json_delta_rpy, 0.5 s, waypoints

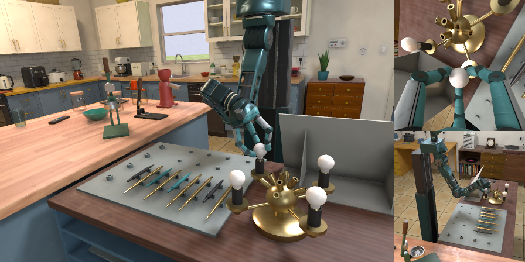R 490 133 173, 9 48 -87, -17 -86 -49, 35, tips 0 -26 152, 22 13 152, -23 13 153. Base. Camera 1202 335 481, -82 -48 -31, -49 87 -6

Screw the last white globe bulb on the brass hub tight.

{"arm": {"position": {"x": -2.6, "y": 1.6, "z": -0.3}, "rotation": {"roll": -0.1, "pitch": -0.2, "yaw": -51.6}, "grip": 0.14, "thumb": {"thumb_x": 0.0, "thumb_y": 10.6, "thumb_z": -4.0}, "index": {"index_x": -12.8, "index_y": -7.3, "index_z": -5.8}, "middle": {"middle_x": 14.8, "middle_y": -8.9, "middle_z": -6.6}}, "base": {"forward": 0.1, "left": 0.0, "turn_left": 0.0}}
